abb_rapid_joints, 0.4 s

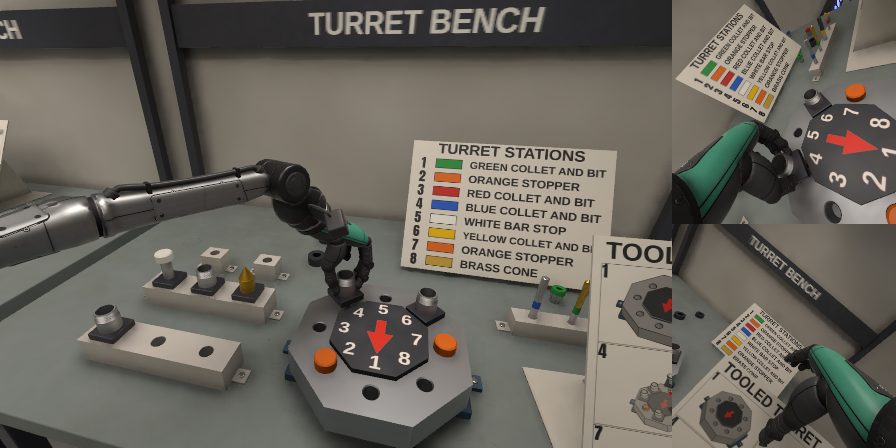R joints 108 107 -64 127 -96 59 -155, 459 -405 305, 42 0 -91, 91 -1 42, 96, tips 15 -12 123, 21 106 124, 4 106 125, -13 107 122, -28 104 102. L joints 110 18 -100 68 106 -51 -10, 635 -32 105, -1 2 -100, -56 83 2, 26, tips 15 -25 124, 23 -65 125, 6 -67 125, -10 -42 56, -22 -42 51. Torso joints 185. Base. Head -1 15. Camera 186 -2 440, 89 -2 -45, -2 -100 0
T_ROB_R: MoveAbsJ [107.8,107.2,-63.9,126.6,-95.6,59.1,-155.0], vmax, fine, tool0;
T_ROB_R: g_MoveTo 96.0;
T_ROB_R: Set_thumb [15.0,-12.0,123.1];
T_ROB_R: Set_index [21.1,105.6,124.2];
T_ROB_R: Set_middle [4.0,106.3,125.3];
T_ROB_R: Set_ring [-12.5,106.7,121.6];
T_ROB_R: Set_little [-28.1,104.4,102.2];
T_ROB_L: MoveAbsJ [110.1,18.5,-99.6,67.9,105.5,-51.1,-9.7], vmax, fine, tool0;
T_ROB_L: g_MoveTo 25.9;
T_ROB_L: Set_thumb [14.7,-25.1,124.0];
T_ROB_L: Set_index [23.5,-65.4,124.9];
T_ROB_L: Set_middle [5.7,-66.7,124.9];
T_ROB_L: Set_ring [-10.1,-42.4,56.0];
T_ROB_L: Set_little [-22.1,-42.0,50.9];
Set_torso [185.1];
Set_base [0.0,0.0,0.0];
Set_head [-1.3,15.0];

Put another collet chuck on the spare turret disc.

T_ROB_R: MoveAbsJ [107.8,107.3,-63.9,126.7,-95.6,59.1,-155.0], vmax, fine, tool0;
T_ROB_L: MoveAbsJ [109.1,18.5,-99.7,68.0,104.8,-50.3,-9.6], vmax, fine, tool0;
T_ROB_L: g_MoveTo 11.1;
T_ROB_L: Set_thumb [16.8,-47.3,117.3];
T_ROB_L: Set_index [22.1,-54.5,121.8];
T_ROB_L: Set_middle [6.0,-55.9,120.8];
T_ROB_L: Set_ring [-10.6,-41.9,56.7];
T_ROB_L: Set_little [-21.5,-41.6,51.1];
